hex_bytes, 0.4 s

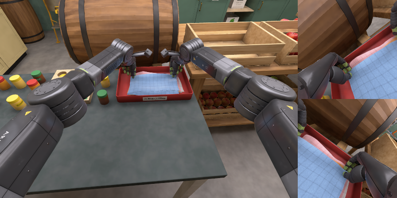R 130 478 627, -5 100 -1, -11 1 99, 3, tips 15 37 125, 21 56 125, 4 56 126, -13 57 121, -28 59 109. L -80 477 617, 5 100 0, 2 0 -100, 3, tips 15 -37 124, 21 -56 125, 4 -56 125, -13 -57 122, -27 -58 110. Base. Head -3 42. Camera 512, 0 73 68, 100 0 0

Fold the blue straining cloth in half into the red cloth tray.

7F980881E800800800F6D8008008008008008008008008008008008008008008007F87EE827800800800F5B80080080080D8037FF800800800800800800800800800800800800800800
